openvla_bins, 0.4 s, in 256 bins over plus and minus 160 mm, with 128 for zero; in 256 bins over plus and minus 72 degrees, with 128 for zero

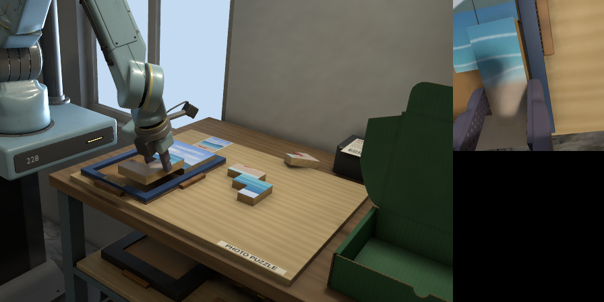R -127 29 908, 14 74 65, 83 27 -49, 39. Base. Camera 456, 8 -92 -38

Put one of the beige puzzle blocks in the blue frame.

128 129 128 128 128 129 102 128 128 128
